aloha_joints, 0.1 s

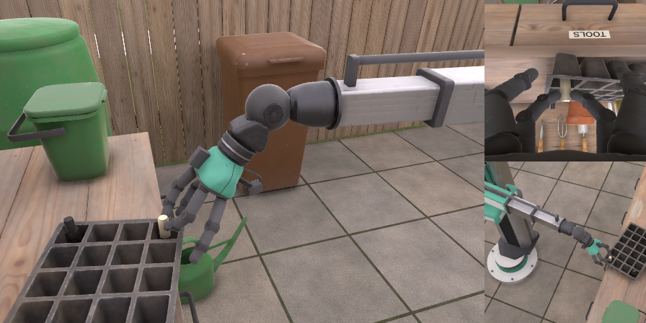R joints -83 151 148 8 -50 -102, 144 933 61, -3 65 -76, -100 -3 1, 105, tips 18 -44 147, 18 77 145, -18 14 146, -18 -14 146. Torso joints 778. Camera -356 969 471, 82 -25 -51, -29 -96 0
[-1.441, 0.151, 0.148, 0.143, -0.871, -1.780, 0.83, 0.018, -0.044, 0.147, 0.018, 0.077, 0.145, -0.018, 0.014, 0.146, -0.018, -0.014, 0.146, 0.778]

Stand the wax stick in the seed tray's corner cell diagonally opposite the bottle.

[-1.441, 0.149, 0.146, 0.149, -0.859, -1.784, 0.86, 0.018, -0.048, 0.147, 0.018, 0.076, 0.145, -0.018, 0.017, 0.146, -0.018, -0.017, 0.146, 0.778]
